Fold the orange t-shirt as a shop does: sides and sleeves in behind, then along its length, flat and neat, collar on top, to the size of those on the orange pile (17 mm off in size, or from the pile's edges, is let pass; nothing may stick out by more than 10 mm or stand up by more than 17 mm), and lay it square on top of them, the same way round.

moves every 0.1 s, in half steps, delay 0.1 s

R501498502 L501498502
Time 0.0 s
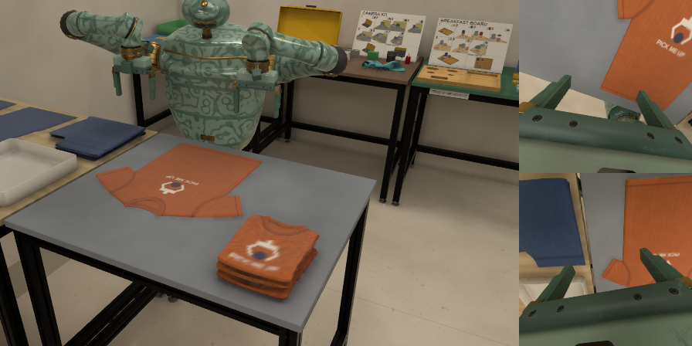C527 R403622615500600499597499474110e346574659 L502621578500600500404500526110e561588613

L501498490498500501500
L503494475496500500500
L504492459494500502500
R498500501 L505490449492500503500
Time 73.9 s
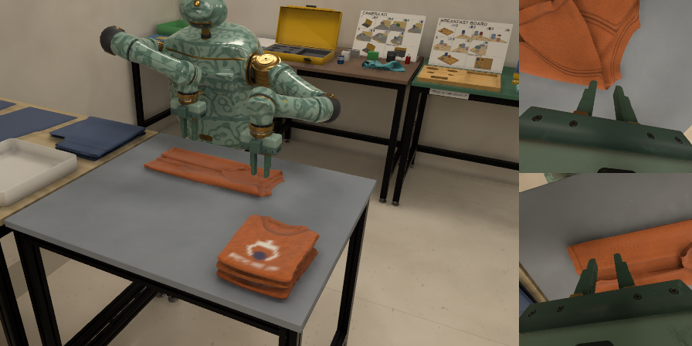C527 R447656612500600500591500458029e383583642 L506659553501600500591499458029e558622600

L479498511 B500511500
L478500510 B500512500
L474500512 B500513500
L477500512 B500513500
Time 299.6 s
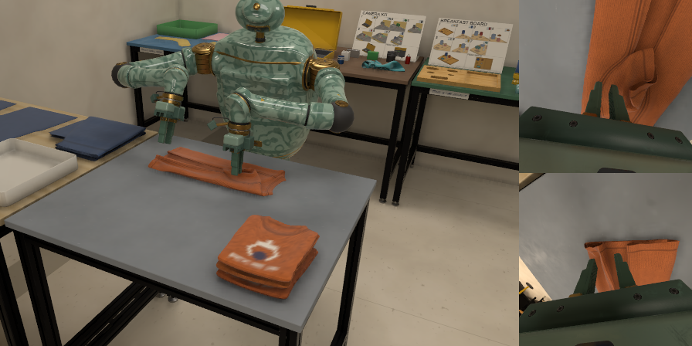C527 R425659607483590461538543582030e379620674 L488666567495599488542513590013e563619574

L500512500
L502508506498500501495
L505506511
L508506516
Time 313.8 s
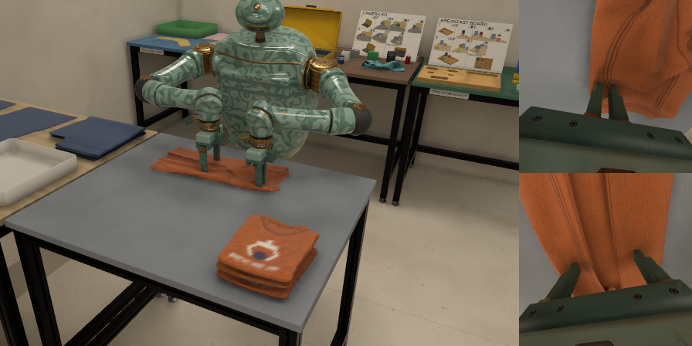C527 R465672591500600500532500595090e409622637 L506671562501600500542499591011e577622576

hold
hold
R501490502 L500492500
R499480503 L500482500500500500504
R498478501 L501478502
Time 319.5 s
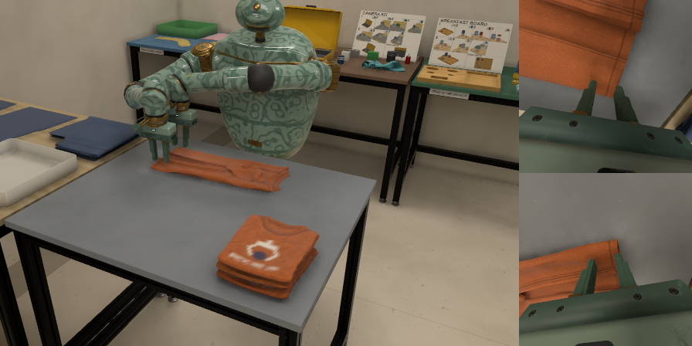C527 R425668592501600504406500534031e395632653 L437668623498600497406499535030e504599599

R503510501 L505510508
R501510502 L503510505
R500510500 L502510503
R502508499 L502510503
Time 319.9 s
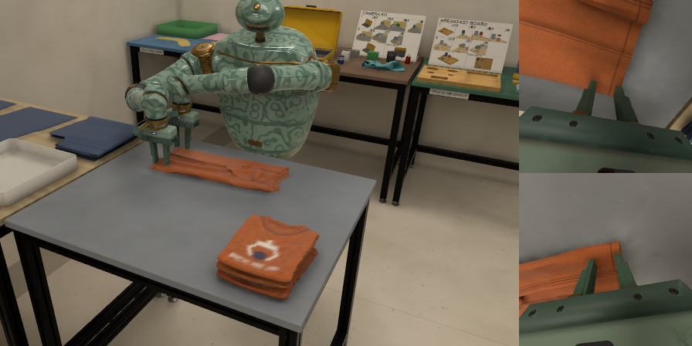C527 R425670591501600504406500534031e396634653 L438670625498600497406499535030e504600598

R503506501 L501508502
R501506502 L498504501
L497502499
L498500497
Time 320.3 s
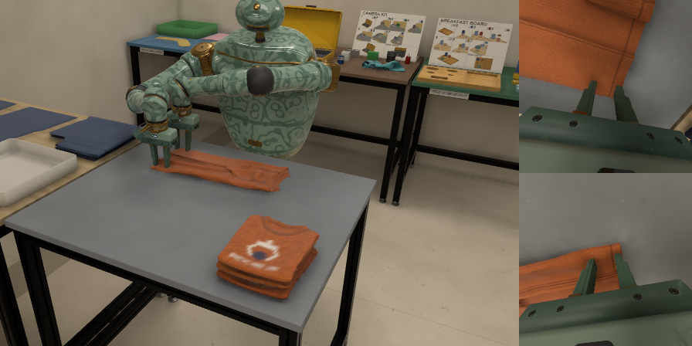C527 R425672591501600504406500534031e396636653 L438672625498600497406499535030e504601599

L498500494
L497498492
L497498492
L497498492
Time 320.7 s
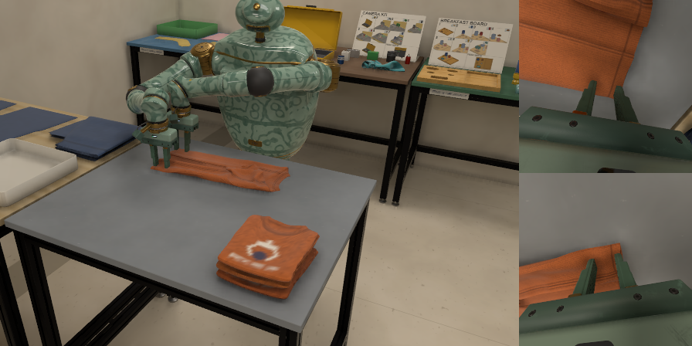C527 R425672591501600504406500534031e396636653 L437672624498600497406499535030e504601599

L497500492
L497500492
L499498491
L499498491
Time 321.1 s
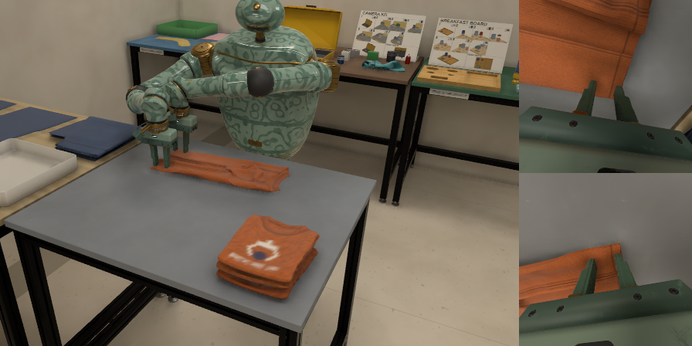C527 R425672591501600504406500534031e396636653 L437672622498600497406499535030e504602598

L497498492
L497500495
L499500498
hold
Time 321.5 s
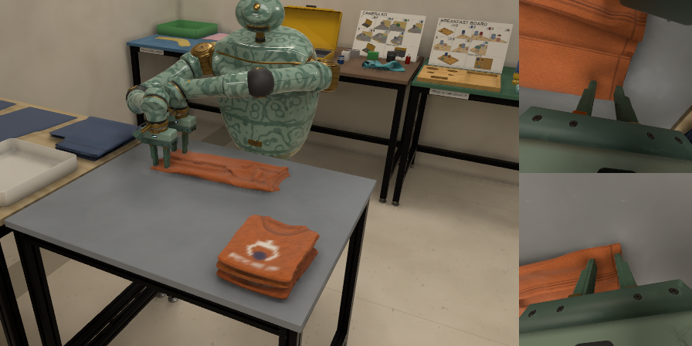C527 R425672591501600504406500534031e396636653 L436672620498600497406499535030e504602598

hold
R501500502
R501502502 L501502502
R500504500 L501504502
R500504500 L500506500
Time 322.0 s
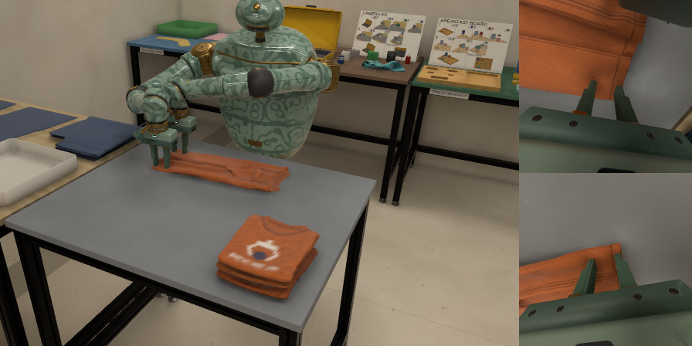C527 R425673591501600504406500534031e396636653 L436673620498600497406499535030e504602598

R501504502 L500506500
L500506500
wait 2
R500506500500500500492 L500506500500500500494
hold
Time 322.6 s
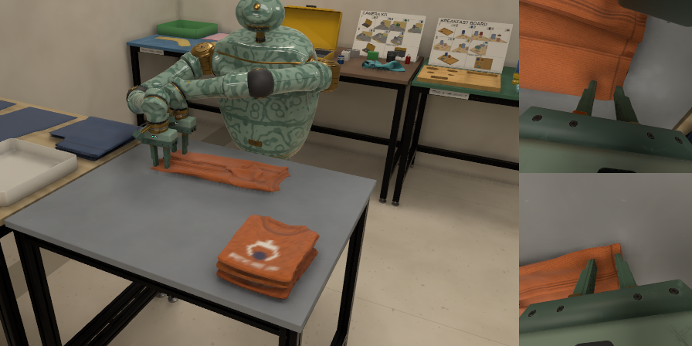C527 R425673591501600503406499534031e397636653 L436673620498600497406499535030e504603598

R501504502500500500490
R501504502500500500503
L500504500
hold
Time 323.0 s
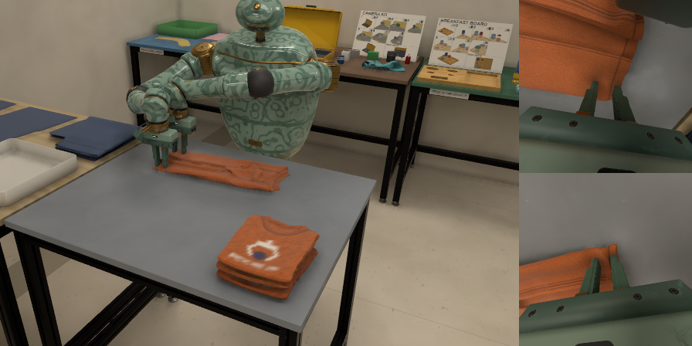C527 R425673591500600503406499534026e396636653 L436673620498600497406499535025e504603598

R500504500502500499493 L500504500500500500496
hold
L502506499
hold
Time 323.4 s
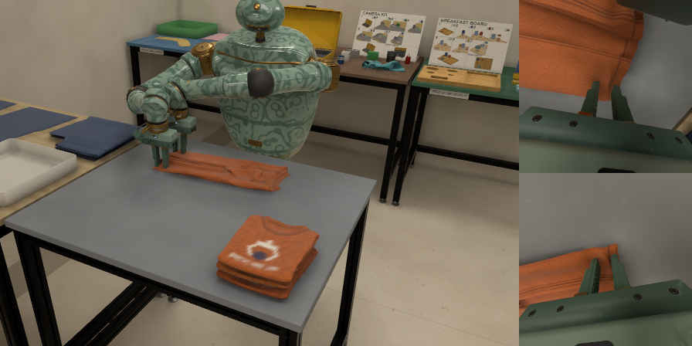C527 R425673591501600503406499534020e397636653 L436673620498600497406499535021e504603598

R500504500500500500497 L500504500500500500494
hold
L500506500
hold
R499504503500500500493 L500504500502500499496
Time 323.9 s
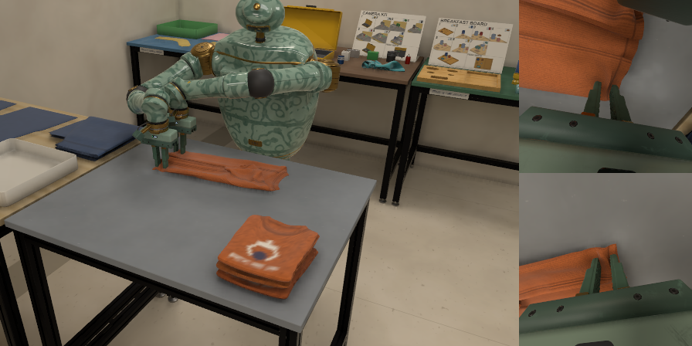C527 R425673591501600503406499534017e397636653 L436673620498600497406499535016e504603598

hold
R500506500 L500506500
hold
R500504500502500499497 L500506500499500498496
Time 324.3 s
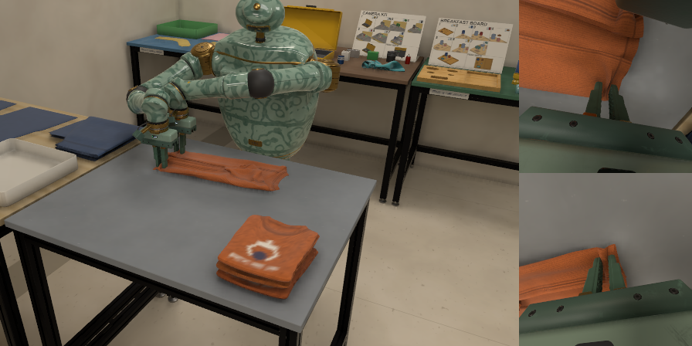C527 R425673591500600503406499534011e396636653 L436673620498600497406499535013e504603598

hold
hold
L500504500
L500504500500500500497
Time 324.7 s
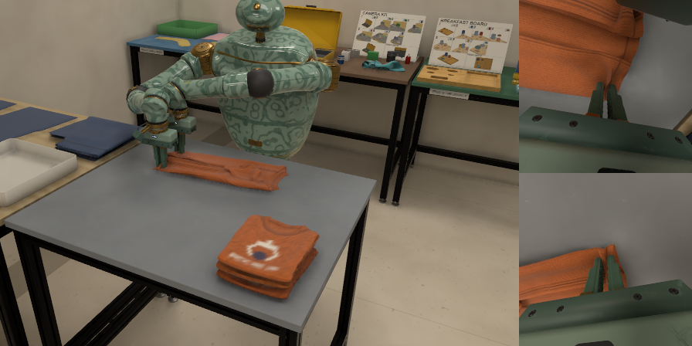C527 R425673591501600504406500535009e397636653 L436673620499600497406500535008e504603599

L500506500
L501506502500500500504
R501506502500500500496
hold
R500504500
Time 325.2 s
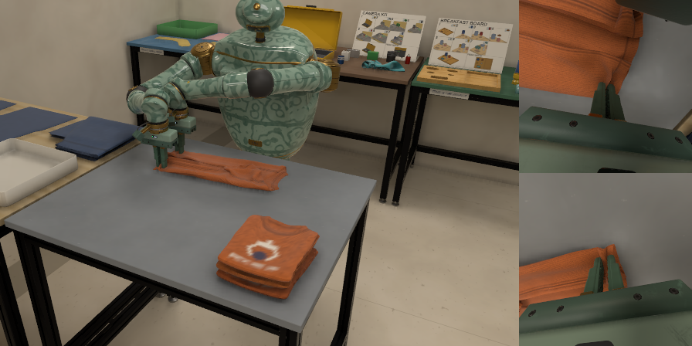C527 R425673591501600503406499535009e397636653 L436673620498600496406500535003e504603599

L500504500
hold
L500506500
hold
L500506500500500500495
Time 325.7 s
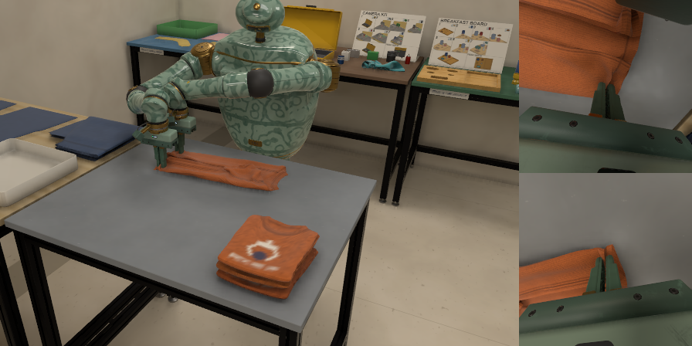C527 R425673591501600504406499535004e397636653 L436673620498600497406500535003e504603599

hold
R501506502500500500490
hold
hold
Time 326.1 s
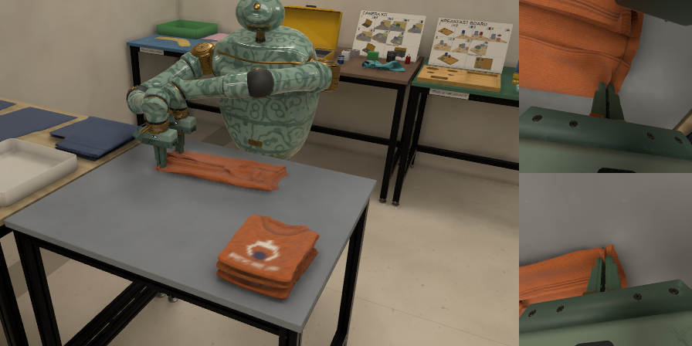C527 R425673591501600503406499535004e397636653 L436673620498600497406500535002e504603599

hold
R498498501497500499500 L501496502504500500500
R498490501494500502500 L501488502508500497500
R498480501 L500480500
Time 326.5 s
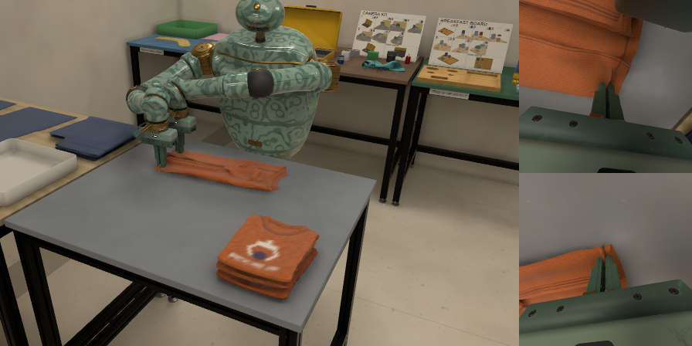C527 R425672591501600502406500535004e396636654 L436672620499600499406499535002e504603598

R501472502 L503472501
R503468501 L504468500501498502500
R504466500501500502500 L504468500
R508464497 L506464498501500502500
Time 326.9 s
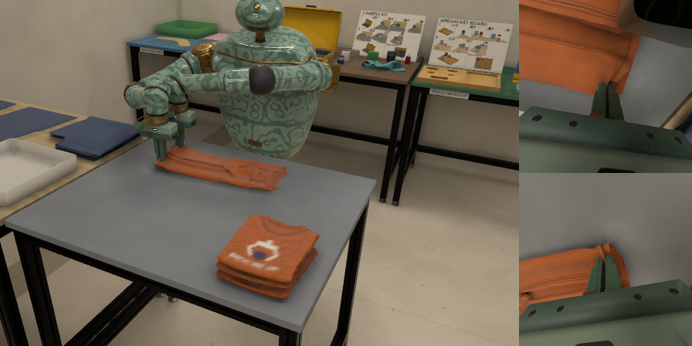C527 R425666591500600500406500535004e395632653 L436666620499600500406499534002e505600598

R511460498501500502500 L511460498
R511460498 L512460497501500502500
R512460497501498502500 L512462497
R514464496 L514464496501500502500
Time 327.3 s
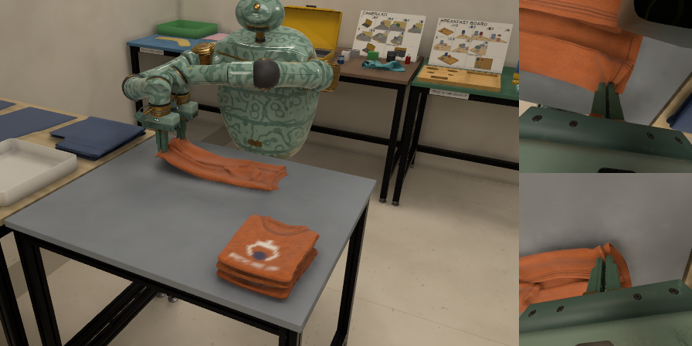C527 R427658590498600501406498535004e395625651 L439658619498600501406497534002e508595596

R514470496501500502500 L514470496
R509482499 L509482499
R503494501 L503494501
hold
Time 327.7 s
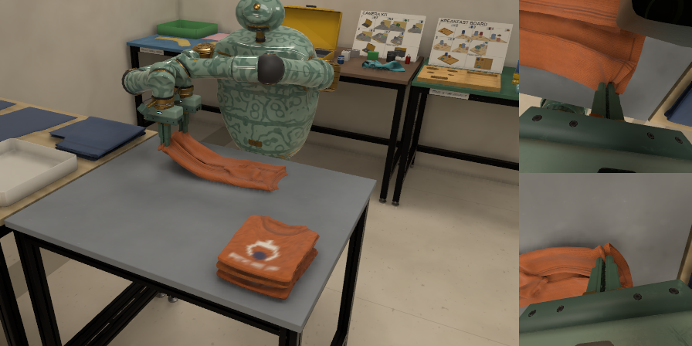C527 R430653590497600502406497534004e396619648 L441653618497600501406497534002e511591595

hold
hold
R509484499499500503500 L509484499499500503500
R516468495499500506500 L516468495500502504500
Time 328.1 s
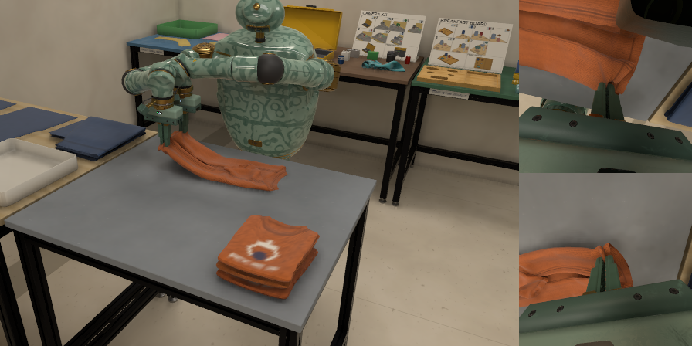C527 R430652589497600502406497534004e396618647 L441652618496600501406496534002e512590594

R523462492500500507500e514450481 L522462493503502508500
R526464493503500508500e519442481 L524464494504500507500
R526464493503500508500 L528464492503500508500
R530462490504500509500 L531462489504500509500
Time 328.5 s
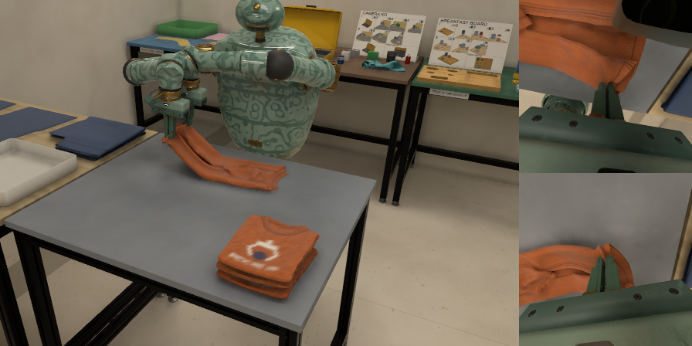C527 R435643587491600503407491534004e400606643 L446643616490600503407490535002e520585590

R537462488504500509500 L536462489504500509500
R541464486502500511500e544438476 L539464487504500509500
R543464486503500512500e551440476 L543466486504500509500
R545466485505500511500 L547468484505500508500
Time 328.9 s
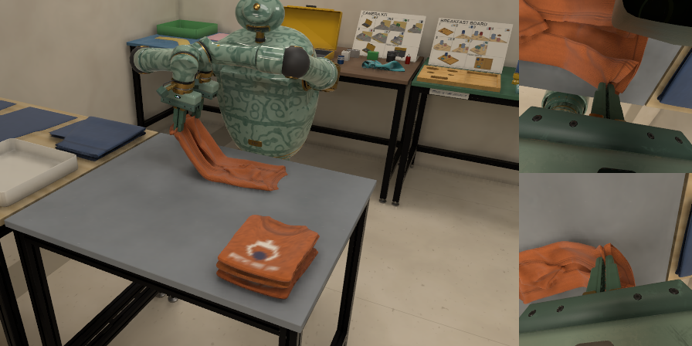C527 R444635584483598506408482534004e410594637 L455635613483598506408482534002e532582584

R547472484504500509500 L549472483507500510500
R549476483502500511500 L547476484504500509500
R548480486502500511500 L547480484504500509500
R548482486502500511500 L547482484504500509500
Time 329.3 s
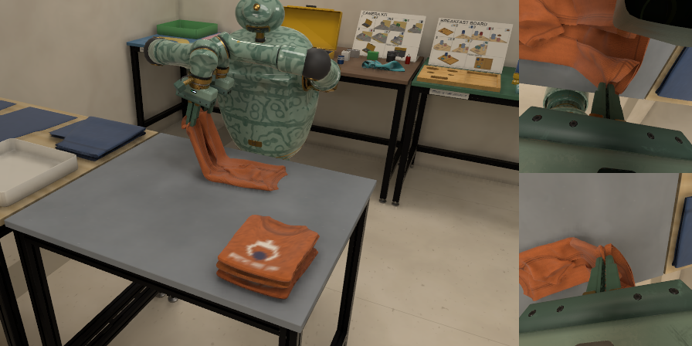C527 R453631581476597508409475534004e421588633 L464631610476597509409474534002e543582580

R543488486504498509500 L543488486503500508500
R541492486503498508500 L540492488503500508500
R535494487502500506500 L536494489503500505500
R531494489502500506500 L531496489503500505500
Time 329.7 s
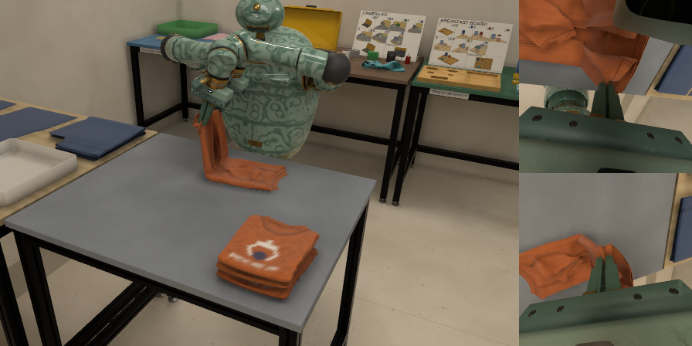C527 R463628577470595511411468533004e438585629 L474628606469594511411467533002e560585577

R518496495500500504500 L517498494
hold
hold
hold
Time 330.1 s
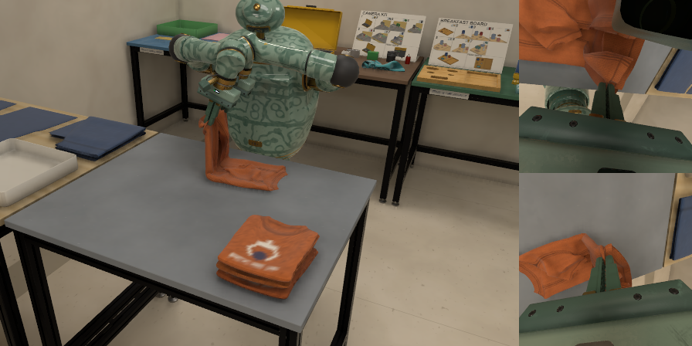C527 R466628576468594511412466533004e442584628 L477628605468594512412466533002e563586577

R501500502
L501498502
hold
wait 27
R498498501 L499500503 B500501500
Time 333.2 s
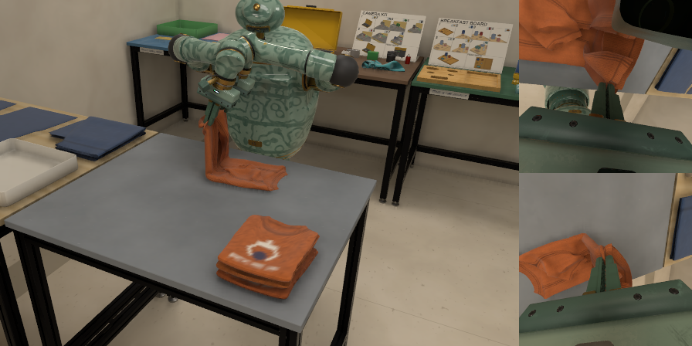C527 R465628576468594511412466533004e442585628 L477628605468594512412466533002e563586577

R495498503 L495500503 B500503500
R493498504 L493498504 B500504500
R492500505 L492498505 B500504500
R490500507 L490498507 B500505500
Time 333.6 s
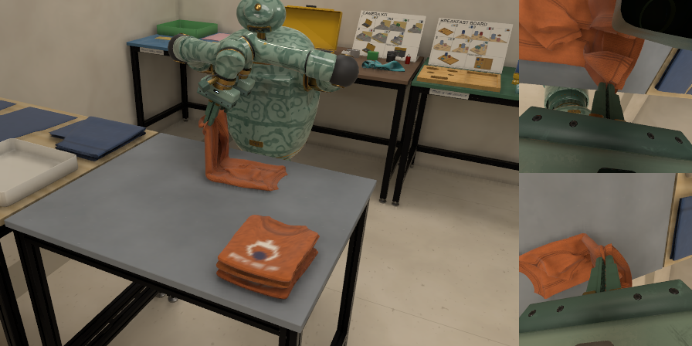C527 R466628576468594511412466533004e442584628 L477628605468594512412466533002e563586576

R488498508 L488498508 B500507500
R488498508 L487500509 B500508500
R484498508 L484500508 B500509500
R480498510 L482498509 B500510500
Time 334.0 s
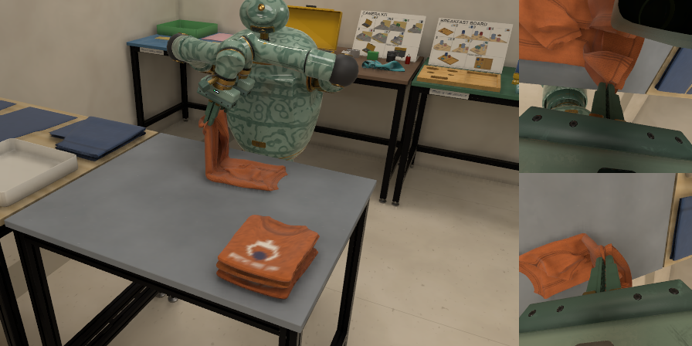C527 R466628576468594511412466533004e441584628 L476628605468594512412466533002e562585575

R480498510 L482498509 B500511500
R480498510 L480498510 B500512500
R479498511 L477498512e475502502 B500513500
R475500514 L475498514e472506501 B500513500
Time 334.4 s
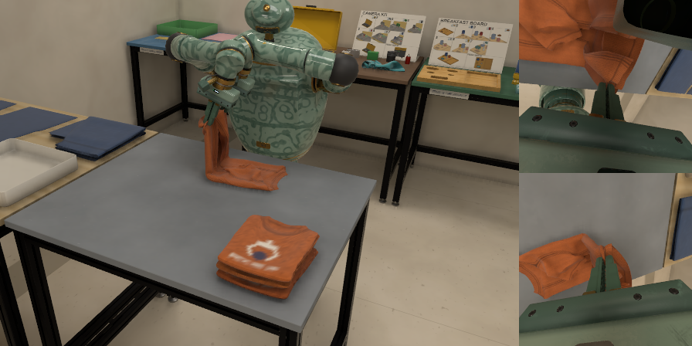C527 R465628576468594511412466533004e440583627 L477628605468594512412466533002e562584574

R475500514 L475500514e473502503 B500514500
R473500513 L473500513 B500515500
R474498512 L474498512 B500515500
R472498516 L473498513 B500516500
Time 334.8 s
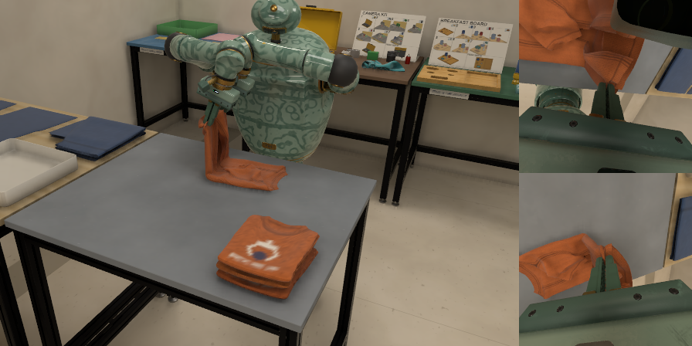C527 R465628576468594511412466533004e439583627 L476628605468594512412466533002e561584572

R472498516 L472498516 B500516500
R471498514 L471498514 B500516501
R469498515 L469500515 B500516501
R471498514 L472500516 B500516500
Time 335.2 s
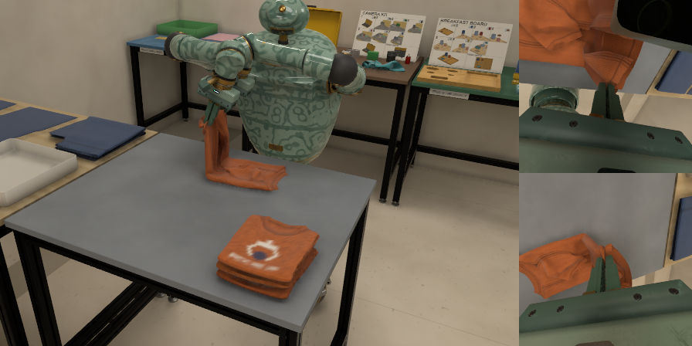C527 R466628576468594511412466532004e439583627 L477628605468594512412466532002e561584571

R471498514 L470498517 B500517500
R471498514 L471498514 B500517500
R471498514 L471498514 B500517500
R469498515 L469498515 B500517500
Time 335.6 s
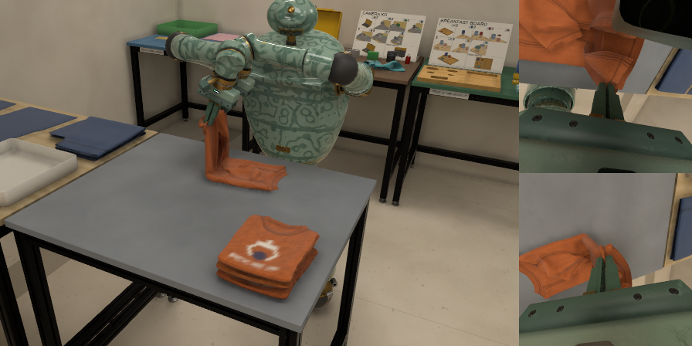C527 R466628576468594511412466533004e440583627 L477628605468594512412466532002e561583571

R472498516 L471498514 B500516500
R472498516 L474498515 B500516500
R473498513 L474498515499500503500 B500515500
R474498512 L473498513 B500515500
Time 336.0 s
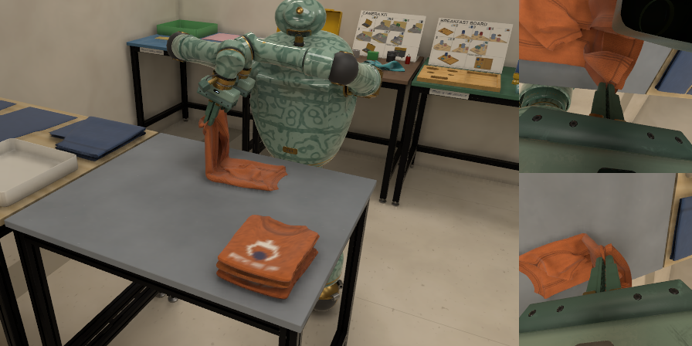C527 R466628576468594511412466532004e441583628 L477628605468594512412466533002e561583571

R475500514 L474500512 B500514500
R477498512e480510513 L477500512 B500513500
R477498512 L477498512 B500513500
R479500511 L479498511 B500512500
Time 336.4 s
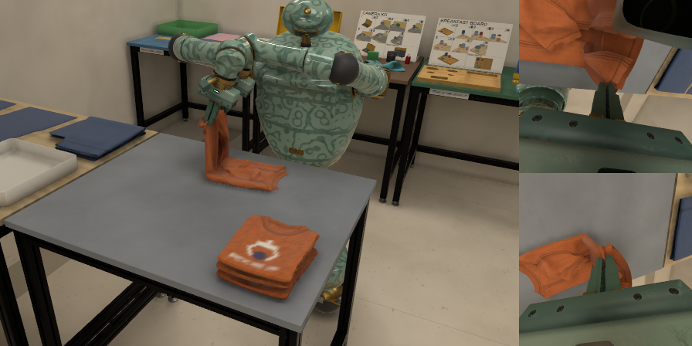C527 R466628576468594511412466533004e442584628 L477628605467594512412465533002e562583571

R480500510 L480500510 B500512500
R482498509 L482498509 B500510500
R484498508 L485498510 B500509500
R484498508 L485498510 B500509500
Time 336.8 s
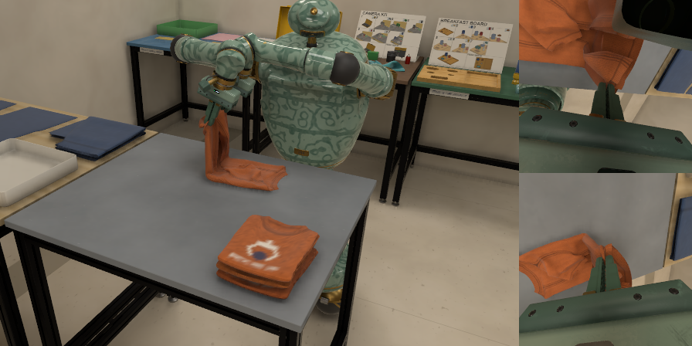C527 R466628576468594511412466532004e443585629 L477628605467594512412465533002e562583572

R487498506 L487498506 B500507500
R492498505 L491498504 B500506500
R492500505 L492500505 B500505500
R493498504 L494500506 B500504500
